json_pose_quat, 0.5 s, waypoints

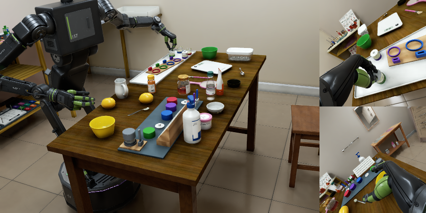R 377 -220 913, 41 87 -26, 90 -43 -1, 84, tips 15 -3 125, 23 95 127, 7 96 126, -10 40 66, -21 39 60. L 42 772 814, 7 -4 -100, -92 -38 -5, 0, tips 15 -37 124, 24 -56 126, 6 -47 123, -10 -43 56, -22 -42 51. Base. Camera 1536 -994 1514, -61 65 -45, 75 65 -9
{"right": {"position": [0.377, -0.220, 0.913], "rotation": [0.329, -0.671, -0.423, -0.513], "gripper": 0.084, "thumb": [0.015, -0.003, 0.125], "index": [0.023, 0.095, 0.127], "middle": [0.007, 0.096, 0.126], "ring": [-0.010, 0.040, 0.066], "little": [-0.021, 0.039, 0.060]}, "left": {"position": [0.042, 0.772, 0.814], "rotation": [0.005, -0.829, 0.558, -0.039], "gripper": 0.000, "thumb": [0.015, -0.037, 0.124], "index": [0.024, -0.056, 0.126], "middle": [0.006, -0.047, 0.123], "ring": [-0.010, -0.043, 0.056], "little": [-0.022, -0.042, 0.051]}, "base": [0.000, 0.000, 0.000]}

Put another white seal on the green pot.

{"right": {"position": [0.377, -0.221, 0.913], "rotation": [0.328, -0.670, -0.424, -0.514], "gripper": 0.083, "index": [0.024, 0.100, 0.125], "ring": [-0.010, 0.041, 0.066]}, "left": {"position": [0.042, 0.772, 0.816], "gripper": 0.022, "thumb": [0.015, -0.030, 0.124], "index": [0.024, -0.067, 0.124], "middle": [0.006, -0.067, 0.125], "ring": [-0.010, -0.041, 0.062], "little": [-0.021, -0.040, 0.056]}}
